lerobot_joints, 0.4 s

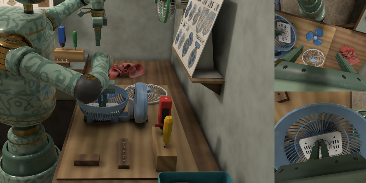R joints 85 30 -90 120 112 -109 35, 383 -88 90, 0 -1 -100, -100 1 0, 8. L joints 131 55 -95 129 -101 116 -144, 351 211 310, 0 0 -100, 0 100 0, 110. Torso joints 296. Base. Camera 449 -1219 700, 7 90 -43, 100 -6 4
{"right_j1.pos": 85.2, "right_j2.pos": 30.4, "right_j3.pos": -90.2, "right_j4.pos": 119.7, "right_j5.pos": 111.6, "right_j6.pos": -109.4, "right_j7.pos": 35.0, "right_grip.pos": 8, "left_j1.pos": 131.2, "left_j2.pos": 54.7, "left_j3.pos": -95.2, "left_j4.pos": 129.3, "left_j5.pos": -101.3, "left_j6.pos": 116.2, "left_j7.pos": -143.9, "left_grip.pos": 100, "t1.pos": 295.6, "forward.pos": 0.0, "left.pos": 0.0, "turn_left.pos": 0.0}

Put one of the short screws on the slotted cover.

{"right_j1.pos": 84.1, "right_j2.pos": 30.3, "right_j3.pos": -90.4, "right_j4.pos": 119.1, "right_j5.pos": 110.1, "right_j6.pos": -109.0, "right_j7.pos": 34.4, "right_grip.pos": 6, "left_j1.pos": 131.2, "left_j2.pos": 54.7, "left_j3.pos": -95.2, "left_j4.pos": 129.3, "left_j5.pos": -101.3, "left_j6.pos": 116.2, "left_j7.pos": -143.9, "left_grip.pos": 100, "t1.pos": 295.6, "forward.pos": 0.1, "left.pos": 0.0, "turn_left.pos": 0.0}
